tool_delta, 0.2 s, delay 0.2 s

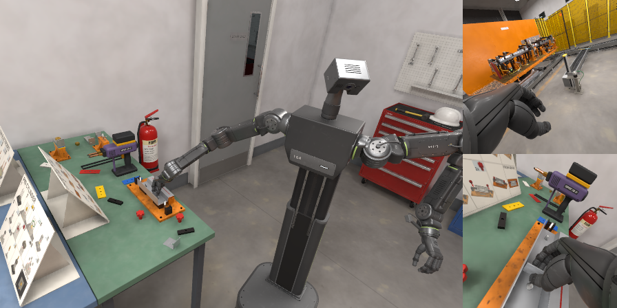R -297 934 1193, -13 97 -21, -61 9 78, 12, tips 13 27 104, 20 52 105, 6 52 105, -9 35 51, -18 34 46. L 761 785 701, -34 91 -22, -9 20 98, 18, tips 12 -24 105, 17 -55 105, 3 -54 105, -10 -55 102, -23 -56 92. Base. Camera 1009, 5 49 87, 99 -10 0

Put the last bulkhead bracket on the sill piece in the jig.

R504499487500500500501t500500500i500500500m500500500r500499505l501500503 L500500500500500500501t500500500i500500501r500500500l500500500 B500500500
